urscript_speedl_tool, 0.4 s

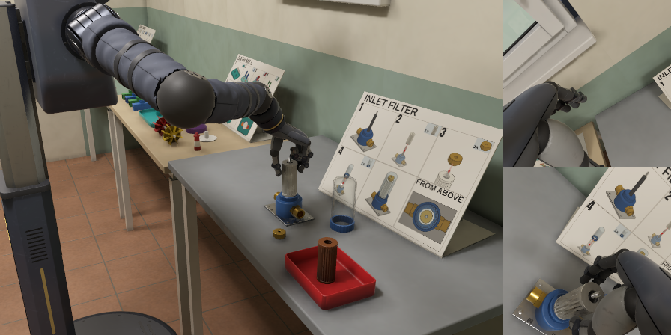R 89 470 1146, -1 100 0, 87 0 49, 44, tips 15 18 124, 24 76 125, 6 76 125, -10 42 60, -22 40 54. L 46 -1 1404, 0 100 0, -87 0 -49, 96, tips 15 12 123, 21 -106 124, 4 -106 125, -13 -107 122, -28 -104 102. Camera 595, 0 38 93, 100 1 0

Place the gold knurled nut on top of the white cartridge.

speedl(in_tool([0.001, 0.000, -0.004, 0.00, 0.00, 0.00]), a=5) # right
rq_move(137) # right
set_thumb([0.000, 0.000, 0.000]) # right
set_index([0.000, 0.000, 0.000]) # right
set_middle([0.003, -0.002, 0.000]) # right
set_ring([0.000, 0.002, 0.003]) # right
set_little([-0.001, 0.000, 0.002]) # right
speedl(in_tool([0.000, 0.000, 0.000, 0.00, 0.00, 0.00]), a=5) # left
rq_move(0) # left
set_thumb([0.000, 0.000, 0.000]) # left
set_index([0.000, 0.000, 0.000]) # left
set_middle([0.000, 0.000, 0.000]) # left
set_ring([0.000, 0.000, 0.000]) # left
set_little([0.000, 0.000, 0.000]) # left
